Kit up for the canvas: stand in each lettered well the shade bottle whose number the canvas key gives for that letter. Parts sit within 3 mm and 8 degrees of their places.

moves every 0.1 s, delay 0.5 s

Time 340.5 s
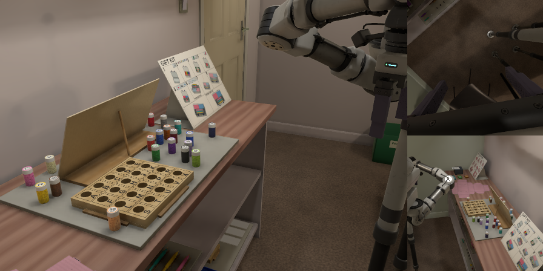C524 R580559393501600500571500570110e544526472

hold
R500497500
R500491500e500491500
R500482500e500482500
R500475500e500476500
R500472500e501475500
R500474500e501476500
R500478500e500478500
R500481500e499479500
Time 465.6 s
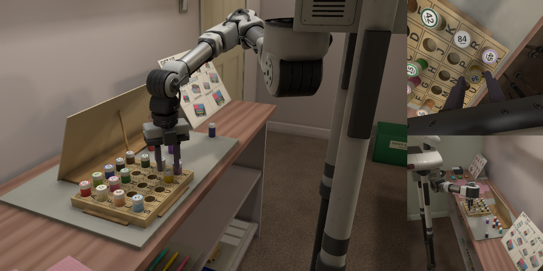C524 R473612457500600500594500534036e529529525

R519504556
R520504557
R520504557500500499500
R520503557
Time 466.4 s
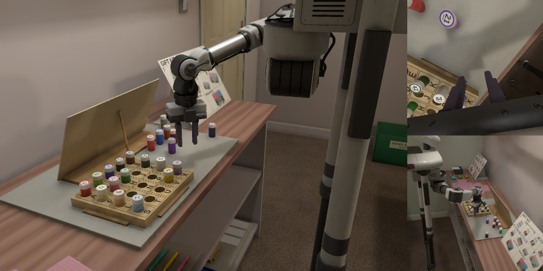C524 R484611491499600500594501534036e567527523

R518503554
R517502548
R515502541
R510502530
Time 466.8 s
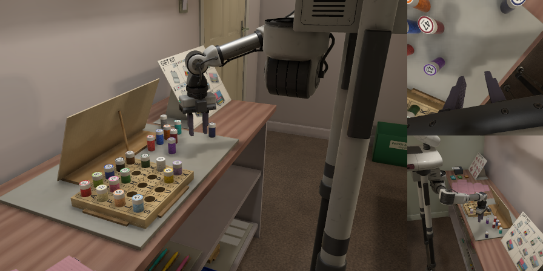C524 R493612517500600500594500534036e580527519

R506502520
R503501510
hold
hold
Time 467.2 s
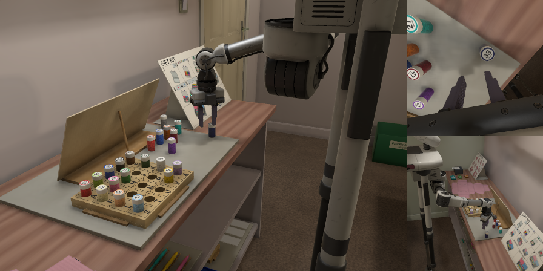C524 R501614539500600500594500534036e585530517

hold
hold
R500505500
R500510499
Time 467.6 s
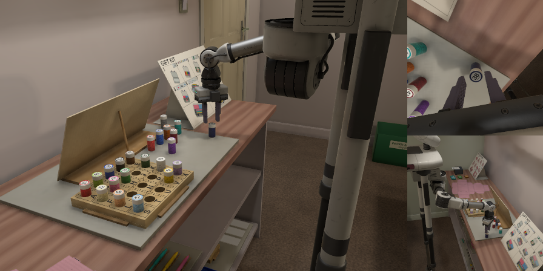C524 R504614548500600500594500534036e585531517

R500514499
R500513500500499500484
R499510500
R500506500
hold
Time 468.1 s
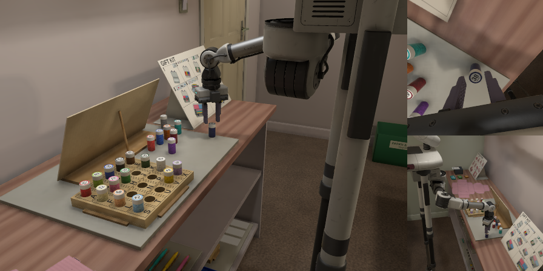C524 R504616548500600500594500534036e585531517

hold
R500501500
R500501500500500500492
hold
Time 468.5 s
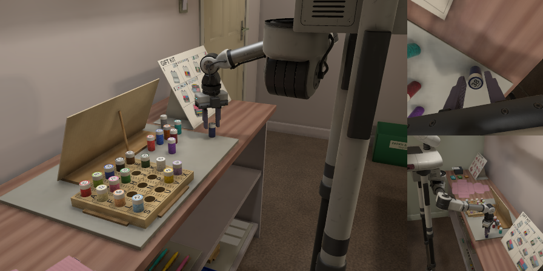C524 R504620548500600500594500534028e585534518

hold
R498491496
R495480490
R490465480
R485458471
R480461462
R476472455
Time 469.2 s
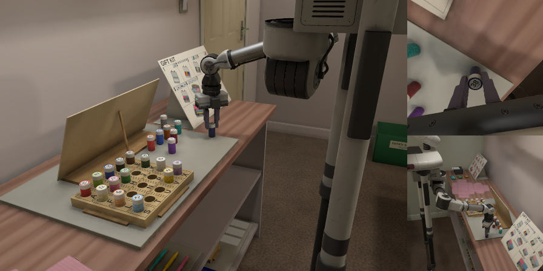C524 R504620548499600500594500534025e585534518

R474485449
R473494447
R473500446
R473501446
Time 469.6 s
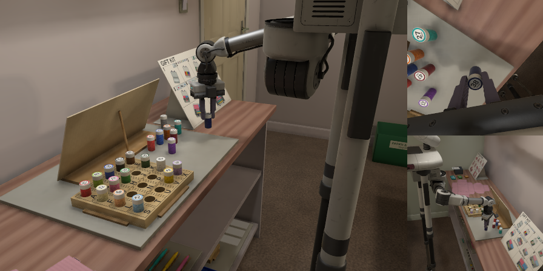C524 R500608540500600500594500534025e585527517

R473501446
R472501446
R472501446
R472500446
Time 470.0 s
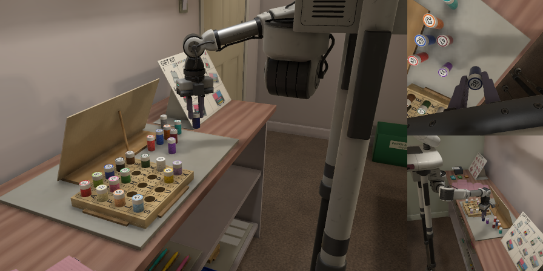C524 R489600518500600500594500534025e578521518

R473500446
R473501447500501501500
R473502447
R472503446
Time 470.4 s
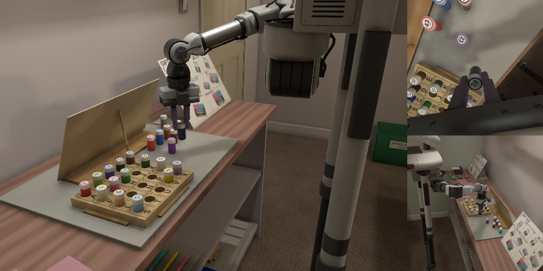C524 R479601499500600500594500534025e563519522

R472506446
R473511447
R475519451
R479524457
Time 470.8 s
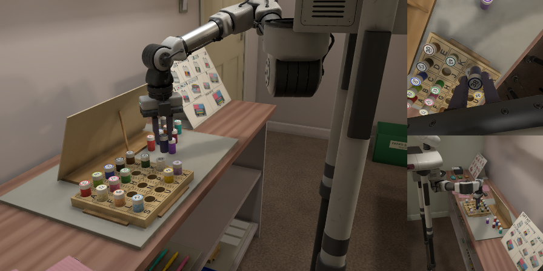C524 R467601474500600500594500534025e542518523

R485522469
R491515482
R496507492
hold
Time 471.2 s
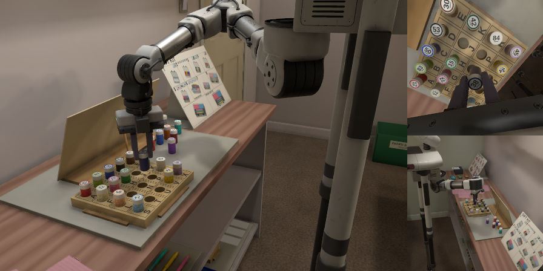C524 R456605452500600500594500534025e516520519

hold
R500500501
hold
R500502500
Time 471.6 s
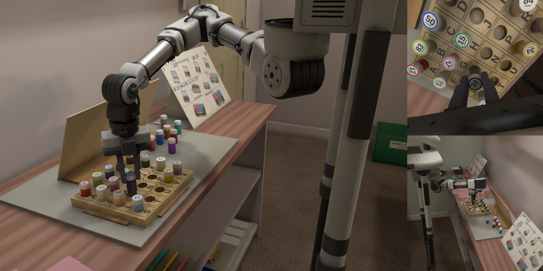C524 R451612441500600500594500533025e499525512

R500504500
R500505500
R500505500
R501505500
R501506500
R500506500
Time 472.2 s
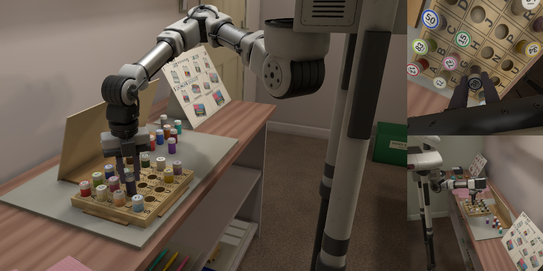C524 R450613441500600500594500534025e499526512

R500505500
R500505500
R500505500
R500504500
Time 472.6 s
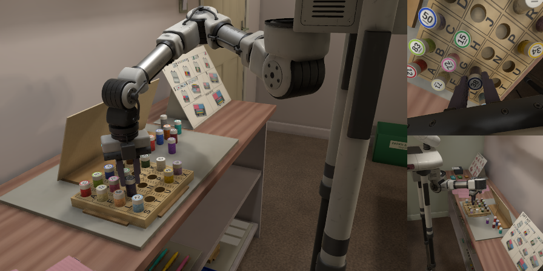C524 R450615441500600500594500534025e498527512

R500502500500500500511
R500501500
hold
hold
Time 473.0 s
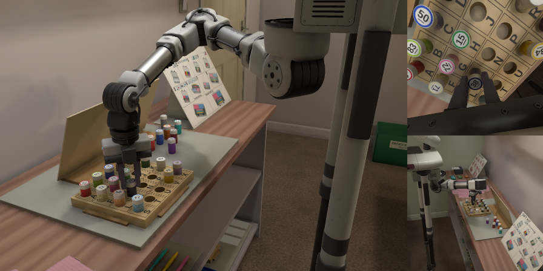C524 R450617441500600500594500534025e498528512

hold
hold
hold
hold
R500490500
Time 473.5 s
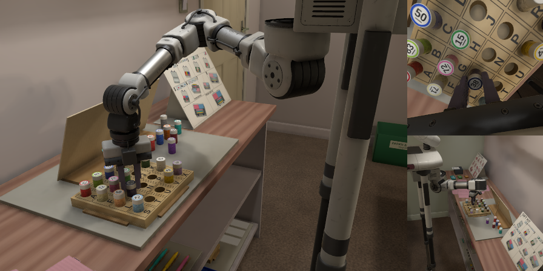C524 R450618441500600500594500533025e497529512

R500480501
R502477507
R504481515
R507489529
R511496541
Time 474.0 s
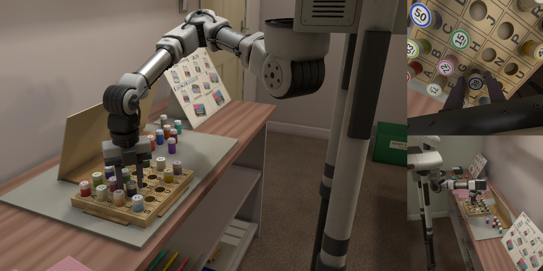C524 R450619441500600500594500533036e497529512

R514501551
R516502556500499499500
R516503558
R516504558
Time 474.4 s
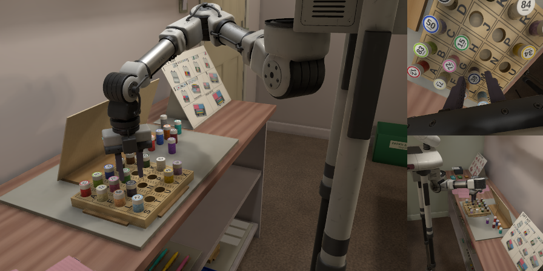C524 R451612442500600500594500534036e502524513

R515504558
R515504558
R515505559
R516505558
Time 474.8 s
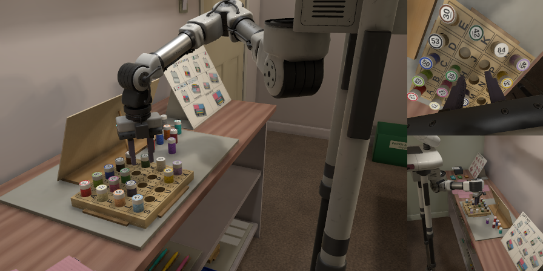C524 R456610463500600500594500534036e519523521

R515505554
R513504547
R509503534
R506502522
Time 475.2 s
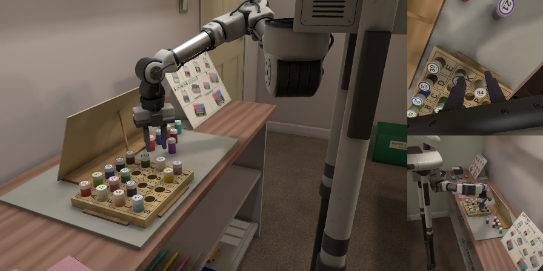C524 R462611486500600500594500534036e539523524

R503501510
hold
hold
hold
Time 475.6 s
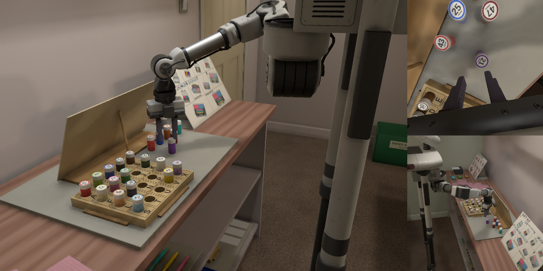C524 R468613508500600500594500534036e552524525

hold
hold
hold
hold
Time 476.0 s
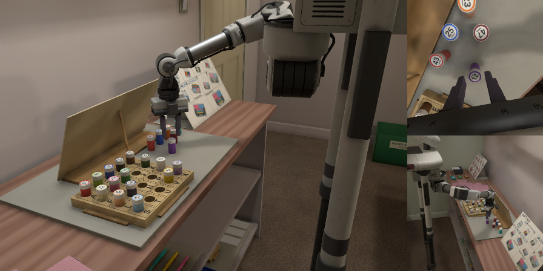C524 R470614514500600500594500534036e554525525

R499506499
R499511499500499500500
R499515499
R500514500500500500484
R500510500
R500506500
hold
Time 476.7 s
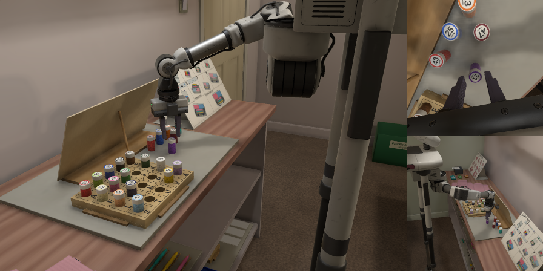C524 R470615514500600500594500534036e554525525

hold
hold
hold
hold
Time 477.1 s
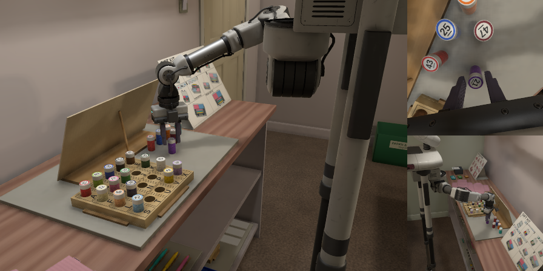C524 R469620514500600500594500535036e553528526

hold
hold
hold
R500490497500500500492e504499500
R500480492e504491498
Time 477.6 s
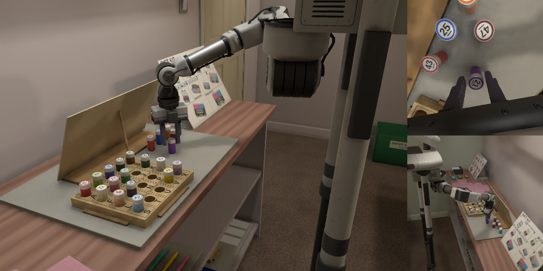C524 R469621514500600500594500535033e552528526

R500469483e502483496
R499465474
R498465463
R498472453
R498481445
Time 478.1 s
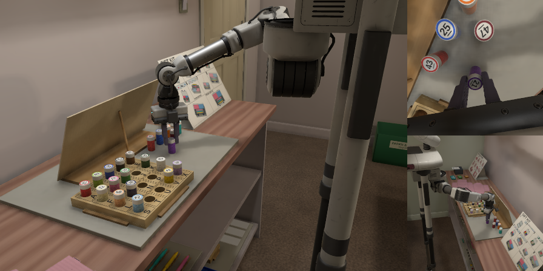C524 R469619513500600500594500535025e553528526

R498489441
R498495440e472508503
R498496439e468513504
R498495440
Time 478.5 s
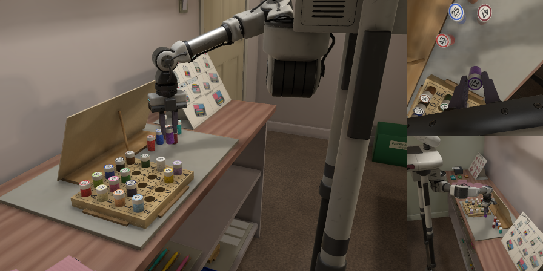C524 R469608506500600500594500535025e553520524

R498494442
R498498448
R499507456
R499523466
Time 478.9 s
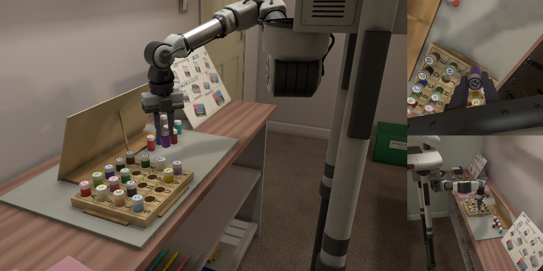C524 R468601480500600500594499535025e544517523

R499535473499500501500
R500534485
R500523494
R500511500
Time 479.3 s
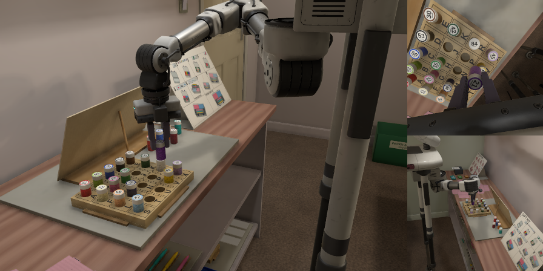C524 R468599457501600500594499535025e527518521

hold
hold
hold
hold
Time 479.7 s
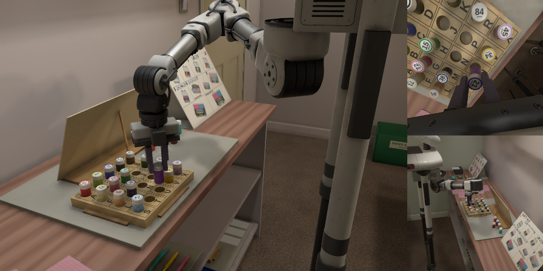C524 R468609446500600500594500535025e513523519

R500500500
R500502500
R500505500
R500506500
R500506500
R500506500
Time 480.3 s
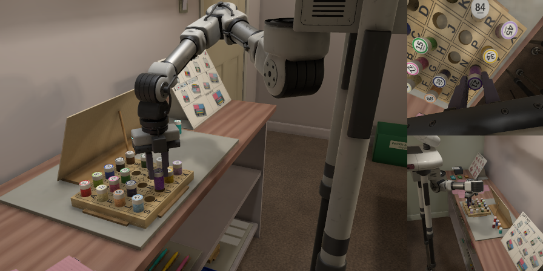C524 R468613446500600500594500535025e512525519

R500506500
R500506500
R501506500
R501505500
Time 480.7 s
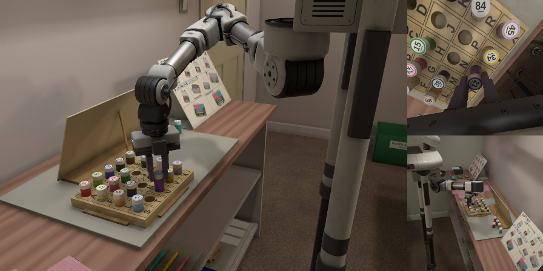C524 R468615446500600499594500535025e512526519

R500504500500500500511
hold
hold
hold
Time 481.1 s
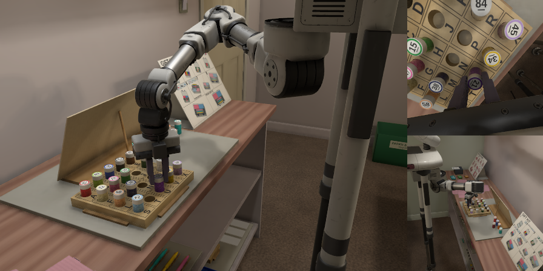C524 R468617446500600500594500535025e511527519

hold
hold
hold
hold
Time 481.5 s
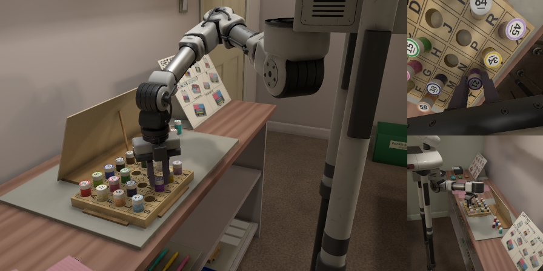C524 R468619446500600500594500535025e511528519

R500490500
R500479501
R500474508
R501477517
R501488531
R501497542
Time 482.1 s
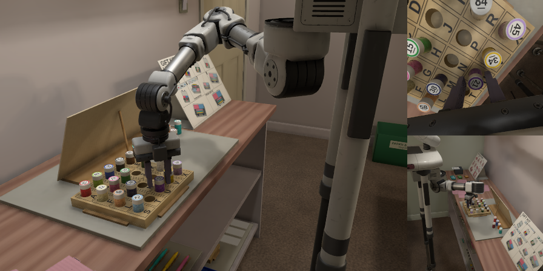C524 R468619446500600500594500535036e511528519

R501503552
R501504558
R502505560
R502504560
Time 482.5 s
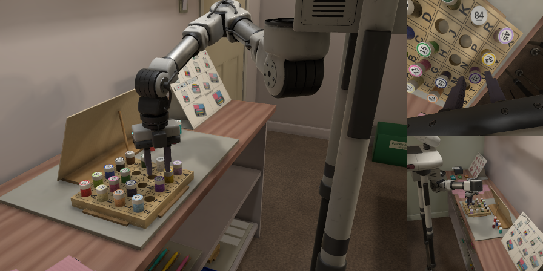C524 R468610449500600500594500535036e516522520

R502504560
R502504561501500499500
R502504561
R501504560
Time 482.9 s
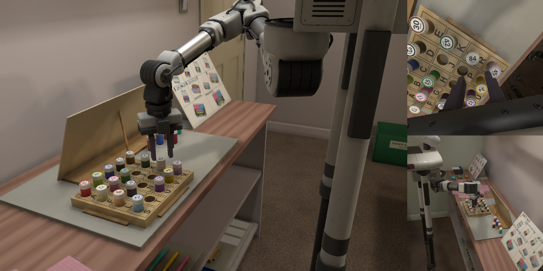C524 R468610468500600499594500535036e534521524

R502504560
R502504559
R501503556
R501503549
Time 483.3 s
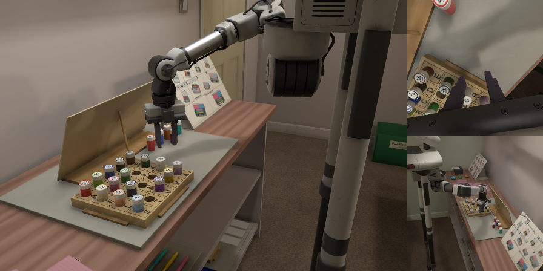C524 R469611493500600499594500535036e548523525

R501502536
R501501522
R500500510
hold
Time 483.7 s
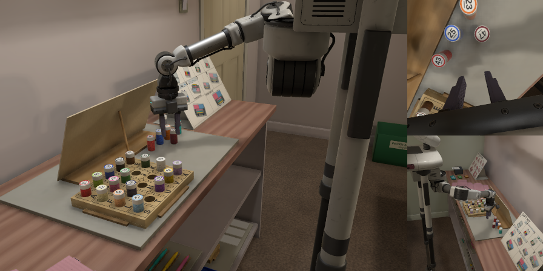C524 R469613517500600500594500535036e555525525

hold
hold
R500506500
R500511500
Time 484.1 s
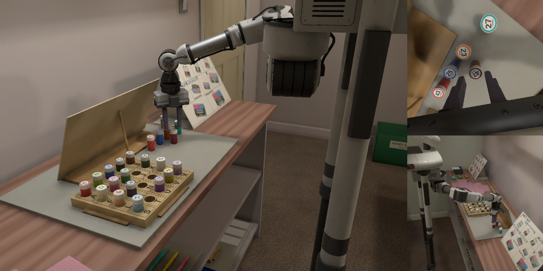C524 R470614533500600500594500535036e556528525

R499515499
R499514499500500500484
R500511500
R501506500
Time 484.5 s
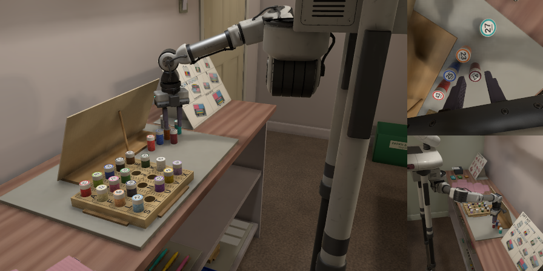C524 R470614534500600500594500535036e555528525

R500502500
hold
hold
R500501500500500500492
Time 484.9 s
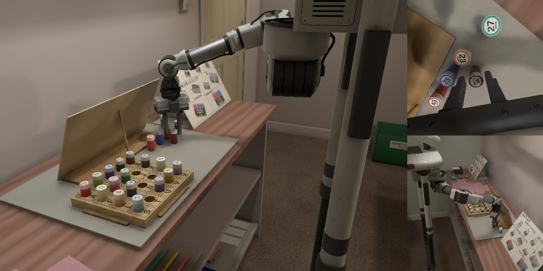C524 R469619534500600500594500535036e554531526

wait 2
R500493498
R499483495
R498473489
R498470483
R497470474
R495473467
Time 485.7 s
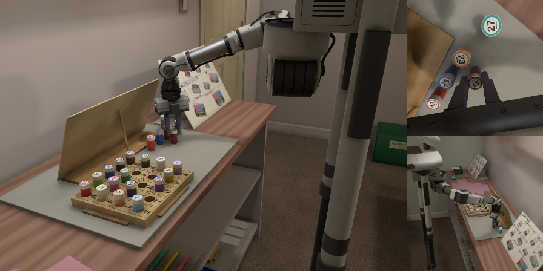C524 R469620534500600500594500535025e554531526

R494479457
R493484449
R492490443
R492494441
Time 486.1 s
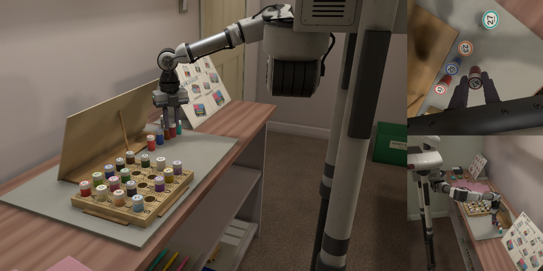C524 R469613531500600500594500535025e555526525

R492496440
R492496441e473499500
R492494442500500501500e472512503
R492493444e470512502
